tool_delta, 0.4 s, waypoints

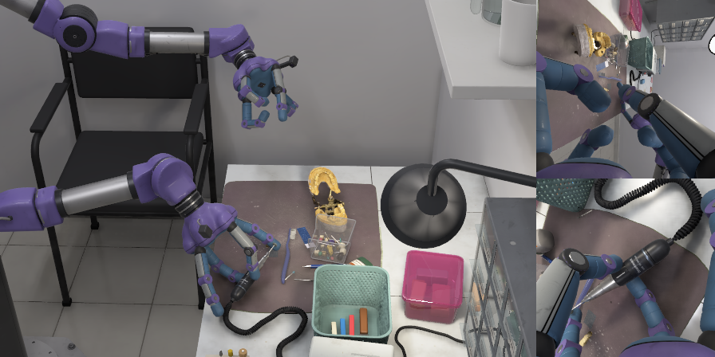R -66 1149 1293, 60 72 -34, -63 69 36, 18, tips 0 -19 178, 116 0 177, -4 18 177, -116 0 177. L 11 1004 1708, 44 33 -84, 65 -76 4, 15, tips 0 1 179, 34 0 132, 0 -34 132, -34 0 132. Camera 1186, -1 57 82, 100 2 0

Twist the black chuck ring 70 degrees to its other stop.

R500498497507501499485t500528481i500500500m506460469r500500500 L500500500t500500500i500500500m500500500r500500500
